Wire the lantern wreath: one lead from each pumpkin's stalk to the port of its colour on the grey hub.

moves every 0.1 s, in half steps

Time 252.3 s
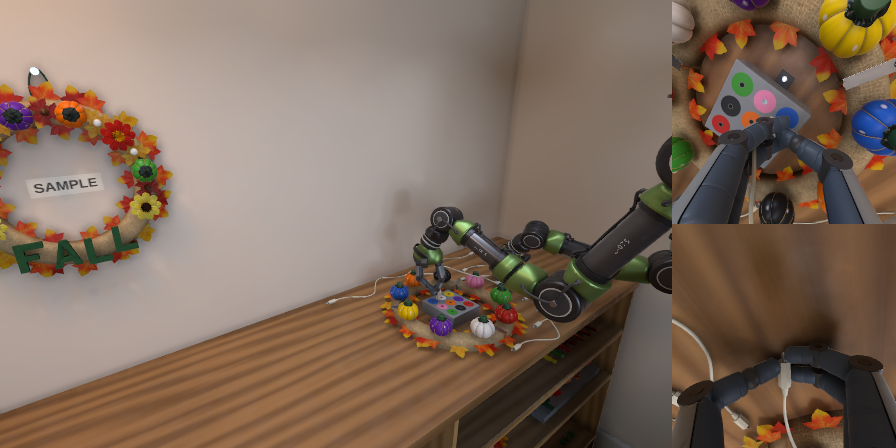C517 R642657539483599499529504404005t500488627i512509628m488512631e727614474 L568637500515598488412519544000t500500642i512498646m488499645e626608435

Lt500490494i500512493m500510495
Lt500489494m500510495
Li500513493m500511494
Lt500488493
Lt500487493i500514493m500512494
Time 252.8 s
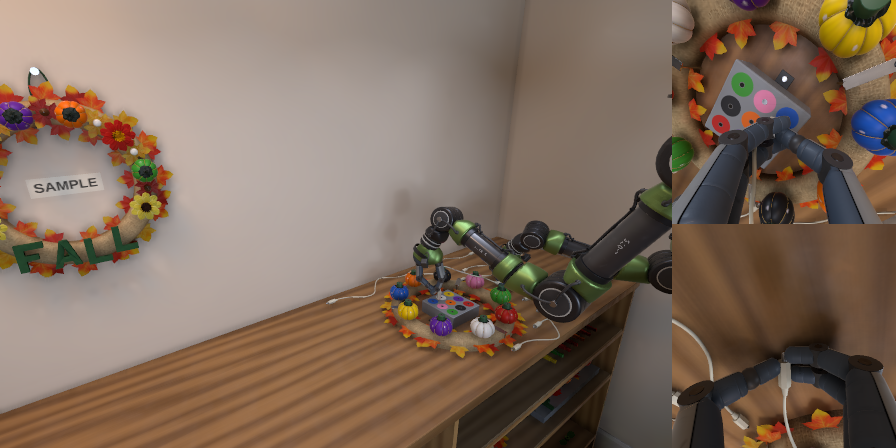C517 R642657539483599499529504404005t500488627i512509628m488512631e727614474 L568637500515598488412519544000t500499642i512498646m488500645e626608435

Rm500490494 Lt500487492
Lt500486492i500515492m500513493
Lt500485491
Li500516491m500514492
Lt500484490
Li500517491m500515492
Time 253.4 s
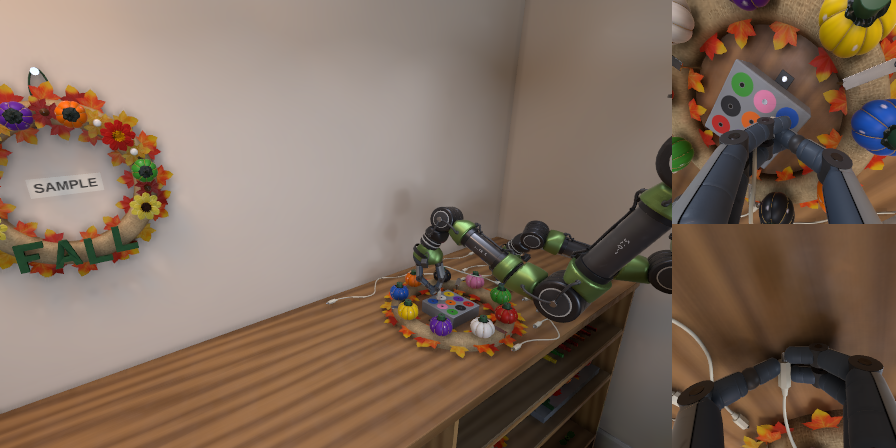C517 R642657539483599499529504404005t500488627i512509628m488511631e727614474 L568637500515598488412519544000t500499642i512499646m488500644e626608435

Lt500483489i500517490
Lt500482488m500516491
Li500518489
hold
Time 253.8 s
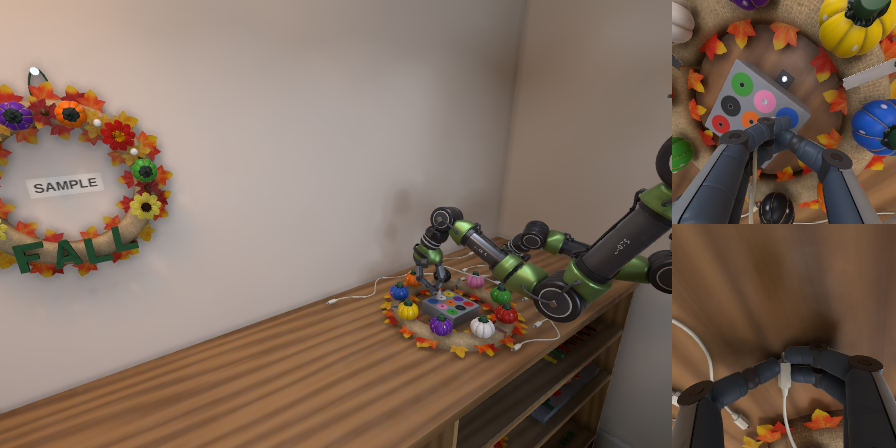C517 R642657539483599499529504404005t500488627i512509628m488511631e727614474 L568637500515598488412519544000t500499642i512499645m488501644e626608435

hold
Li500517490
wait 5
Rt500507497
hold
hold
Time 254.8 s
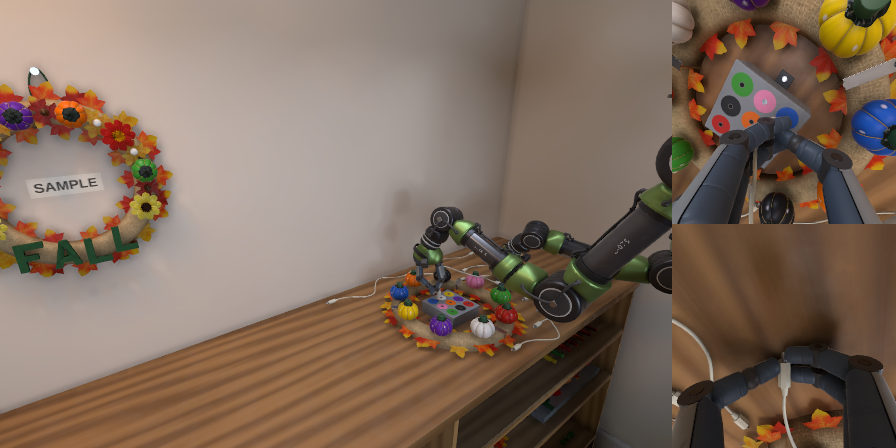C517 R642657539483599499529504404005t500488628i512509628m488511631e727614474 L568637500515598488412519544000t500499642i512499645m488501644e626608435

hold
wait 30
Lt500489493i500509494m500508495
Lt500510504i500492500m500491500
Rm500489493 Li500490501
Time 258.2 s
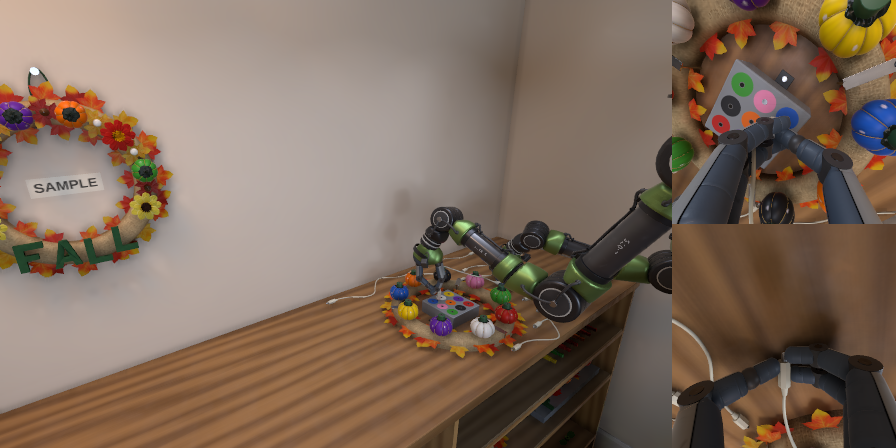C517 R642657539483599499529504404005t500488628i512509628m488511631e727614474 L568637500515598488412519544000t500499642i512498645m488500644e626608435

Li500481506m500490501
Lt500508503i500481505m500488502
Li500480504m500487502
Li500480502m500487501
